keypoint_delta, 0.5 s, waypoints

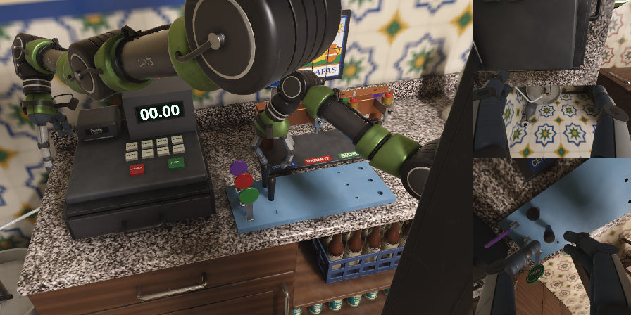R 76 631 821, 6 100 -1, 97 -6 -22, 36, tips 0 -27 146, 12 26 147, -12 25 146. L -479 537 785, 0 100 0, 9 0 -100, 126, tips 0 75 145, 12 -74 147, -12 -74 147. Base. Camera 1687, -2 60 80, 100 4 0

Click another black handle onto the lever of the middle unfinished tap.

R493512488492500499501500497t500500500i500500500m500500500 L500500500
